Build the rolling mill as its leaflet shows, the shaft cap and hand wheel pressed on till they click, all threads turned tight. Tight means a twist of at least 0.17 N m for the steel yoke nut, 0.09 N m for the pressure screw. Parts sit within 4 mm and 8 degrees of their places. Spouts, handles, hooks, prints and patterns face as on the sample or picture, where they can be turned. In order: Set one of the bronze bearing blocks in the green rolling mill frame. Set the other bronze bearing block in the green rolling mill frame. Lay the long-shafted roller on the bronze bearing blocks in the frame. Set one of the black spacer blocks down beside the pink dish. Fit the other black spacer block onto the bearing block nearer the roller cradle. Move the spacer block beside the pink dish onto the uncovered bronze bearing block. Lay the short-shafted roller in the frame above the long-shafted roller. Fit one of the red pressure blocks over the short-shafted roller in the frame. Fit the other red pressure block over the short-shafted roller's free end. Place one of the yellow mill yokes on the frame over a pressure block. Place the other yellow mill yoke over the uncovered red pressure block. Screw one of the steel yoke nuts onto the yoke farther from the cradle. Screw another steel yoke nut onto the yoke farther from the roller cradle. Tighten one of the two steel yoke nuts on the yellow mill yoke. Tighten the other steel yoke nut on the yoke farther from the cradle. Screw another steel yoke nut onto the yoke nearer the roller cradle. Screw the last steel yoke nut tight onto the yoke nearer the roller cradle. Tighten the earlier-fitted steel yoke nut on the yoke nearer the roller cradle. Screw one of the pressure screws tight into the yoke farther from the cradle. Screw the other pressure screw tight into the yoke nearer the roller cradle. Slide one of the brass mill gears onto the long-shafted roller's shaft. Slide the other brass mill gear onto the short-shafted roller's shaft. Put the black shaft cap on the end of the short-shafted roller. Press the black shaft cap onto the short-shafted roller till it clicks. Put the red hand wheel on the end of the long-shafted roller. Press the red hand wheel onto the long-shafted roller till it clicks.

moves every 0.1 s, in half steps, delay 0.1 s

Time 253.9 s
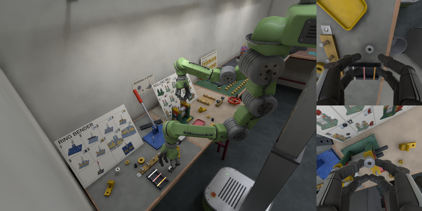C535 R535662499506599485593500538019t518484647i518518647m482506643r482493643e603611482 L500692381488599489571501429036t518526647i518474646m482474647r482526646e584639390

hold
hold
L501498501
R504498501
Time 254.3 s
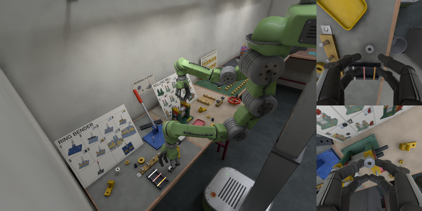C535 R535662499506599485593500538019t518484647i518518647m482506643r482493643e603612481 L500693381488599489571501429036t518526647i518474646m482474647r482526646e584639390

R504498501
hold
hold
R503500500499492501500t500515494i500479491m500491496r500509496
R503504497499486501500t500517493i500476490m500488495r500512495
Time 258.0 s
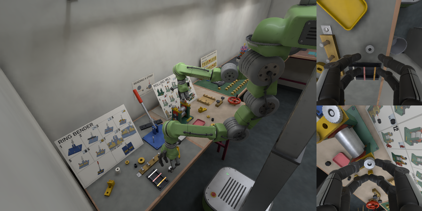C535 R538667503515599503485500599018t518484646i518518647m482505643r482493643e602605478 L500693381488599489571500429036t518526647i518474646m482474647r482526646e584639390

R498500487497612500500
R495500487500610500500
R494500489500602500500e504486507
R494500492500588500500t500511496i500482493e506486505
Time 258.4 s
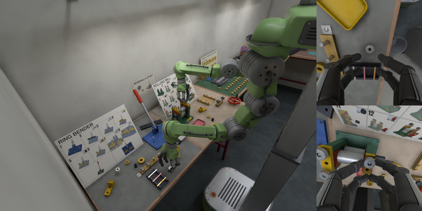C535 R537667500512599490561500579018t518484646i518518647m482505643r482493644e602599480 L500692381488599489571501429036t518526647i518474646m482474647r482526646e584639390

R498500496499554501500e504484504 Le497500500
hold
R503500500500502500500
hold
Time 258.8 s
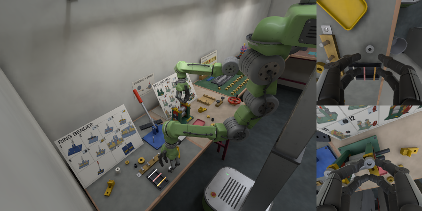C535 R536667499507599486588501547018t518484647i518518647m482505643r482493644e603596481 L500693381488599489571500429036t518526647i518474646m482474647r482526646e584639390

hold
Rt500509497i500487495m500496498r500504498
Rt500503499i500495499m500499500r500501500
Rt500499500i500501500m500501500r500499500
Rt500499500i500501500m500501500r500499500
Rt500498500i500502500m500502500r500498500
Rt500498500i500502500m500503500r500497500
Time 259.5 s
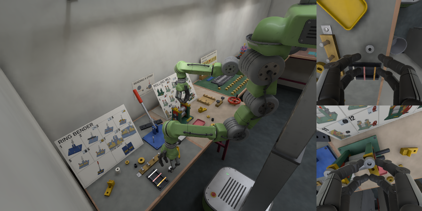C535 R536667499507599486588500547022t518482647i518520647m482506643r482491644e603596481 L500692381488599489571501429036t518526647i518474646m482474647r482526646e584638390

Rt500494500i500505500m500508501r500492501
Rt500496500i500504500m500512502r500490502
Ri500501499m500512502r500490502
Rm500509502
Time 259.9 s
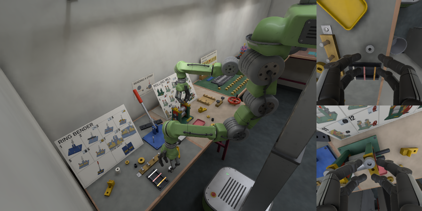C535 R536667499507599486588500547031t518477647i518524647m482513644r482485645e603596481 L500692381488599489571501429036t518526647i518474646m482474647r482526646e584638390

R503498500500494500500r500496501
R509498503500464500500r500497501e494510500 Le497498500
R512498505500430500500e493514499
R513498509500408500500m500501500e490516496 Le497502500
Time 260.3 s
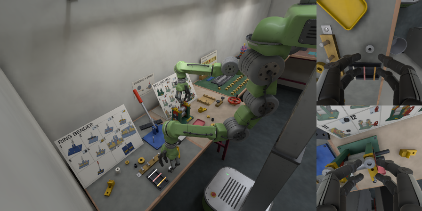C535 R536667499509599487583500556030t518477647i518523646m482522646r482478646e603597481 L500692381488599489571501429036t518526647i518474646m482474647r482526646e584638390

R512498511500396500500
R508498512500392500500
R506500514500390500500
R503498514501390501500
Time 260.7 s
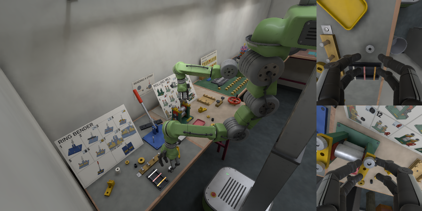C535 R538667502515599496524500597030t518477647i518523646m482523646r482477647e601600480 L500692381488599489571501429036t518526647i518474646m482474647r482526646e584639390

R502500513501390501500
R499498513500390500500
R496498513500390500500
R493498510500392500500
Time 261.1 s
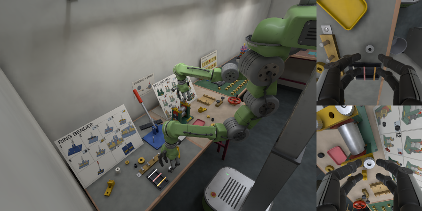C535 R537667505513599508446500584030t518477647i518523646m482523646r482477647e603606477 L500692381488599489571501429036t518526647i518474646m482474647r482526646e584639390

R490500507500392500500
R489500503501390501500
R489500500501390501500
R490498499500390500500
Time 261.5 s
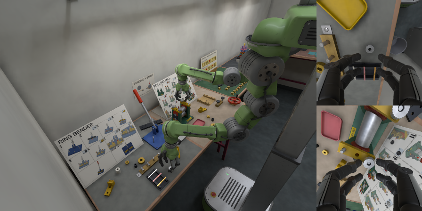C535 R534667507503599515402500520030t518477647i518523646m482523646r482477647e607612475 L500692381488599489571501429036t518526647i518474646m482474647r482526646e584639390

R490498499500390500500
R488500495500390500500
R491498492501390501500
R494498489501390501500
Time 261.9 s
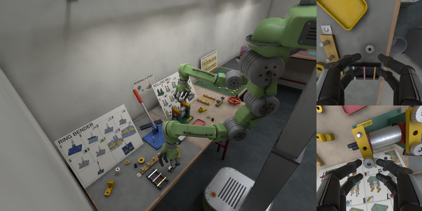C535 R531667506491599513418500443030t518477647i518523646m482523646r482477647e610617475 L500692381488599489571501429036t518526647i518474646m482474647r482526646e584639390

R495498487500390500500
R499498486500390500500
R502498486500390500500
R505500486501390501500
